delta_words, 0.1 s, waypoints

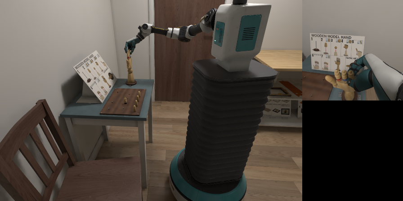R -181 384 1439, -17 81 -55, -96 -2 27, 11, tips 15 32 124, 24 57 125, 6 59 125, -10 42 56, -22 42 51. Base. Camera 1366, -1 50 87, 100 2 0

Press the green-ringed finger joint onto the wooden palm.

R down 5 near 1 tipaway 0 close 11t502517495i499493498m500492497r499500501l501499501 B500500499
